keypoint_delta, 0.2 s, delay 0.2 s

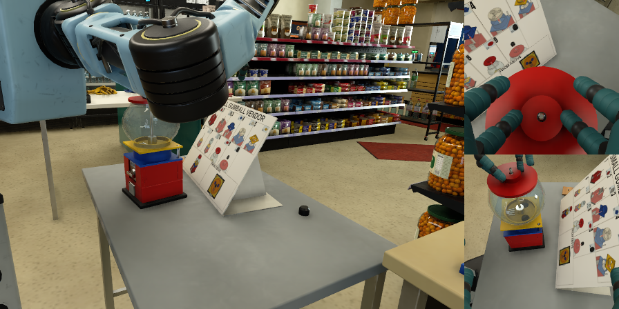R -47 46 791, -40 63 67, 86 0 51, 112, tips 19 -75 126, 19 76 125, -19 75 125, -19 -75 125. L -216 109 952, 63 75 -21, -31 0 -95, 57, tips 19 37 131, 19 -37 131, -19 -26 131, -19 27 131. Base. Camera 432, 1 30 96, 100 -3 0

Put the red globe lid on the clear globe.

R528527489566530546586531442t500517505i500484506m500485506r500515506 L499498500498501495502501507t500504500i500496500m500497500r500504500
